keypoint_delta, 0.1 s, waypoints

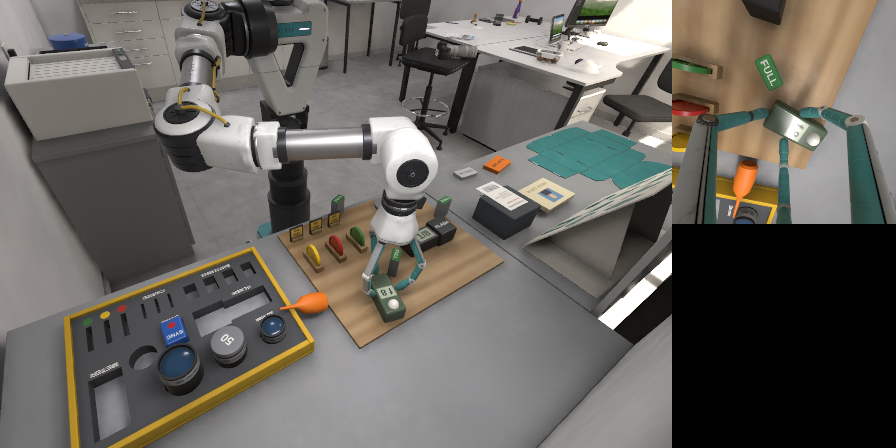R 122 551 455, 0 100 0, 32 0 -95, 55, tips 0 -34 200, 29 17 200, -29 17 200. Base. Camera 598, 3 65 76, 100 -5 0

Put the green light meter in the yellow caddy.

R500507501505500482495500517t500502500i496498500m504498500 B500499500
